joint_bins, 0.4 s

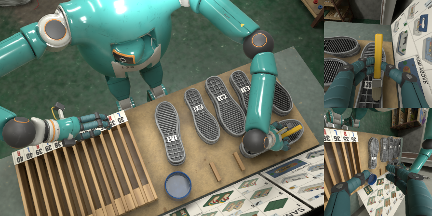R joints 74 95 -42 112 140 -70 -53, 397 -203 307, 1 71 -70, -1 70 71, 36, tips 0 -27 146, 12 26 147, -12 26 147. L joints 96 44 -90 59 -117 101 35, 610 374 116, 1 71 -70, 100 -1 0, 10, tips 0 13 145, 12 -14 146, -12 -13 146. Torso joints 464. Base. Camera 718 -125 1118, -35 13 -93, 39 92 -2

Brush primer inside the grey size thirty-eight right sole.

128 128 128 128 128 128 128 72 128 128 128 128 128 128 128 128 128 122 143 125 114 123 108 105 0 128 128 128 128 128 128 128 128 128 128 128 128 128
